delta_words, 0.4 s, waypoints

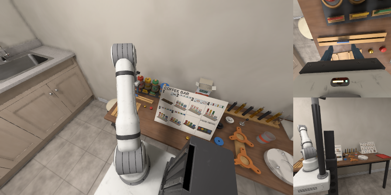R -113 664 711, 2 100 5, 90 0 -43, 60. Base. Head -66 47. Camera 757, 0 73 68, 100 0 0

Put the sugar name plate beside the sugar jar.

R right 6 down 54 tipaway 0 E500500
